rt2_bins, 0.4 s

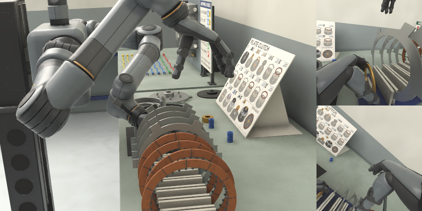R 404 -451 290, 0 0 -100, 100 0 0, 96, tips 17 -13 122, 29 106 124, 6 107 125, -18 107 121. L 340 -339 48, 13 -68 -72, -97 5 -22, 80, tips 14 2 124, 28 -93 124, 6 -96 125, -17 -92 121. Base. Camera 181 -1344 493, 13 95 -29, 99 -14 -4

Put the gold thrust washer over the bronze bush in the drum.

0 128 128 128 128 128 128 0 128 128 128 128 128 128 128 128 128 128 128 128 129 130 174 145 121 122 202 129 128 128 128 128 128 127 128 128 128 128 128 128 128 128
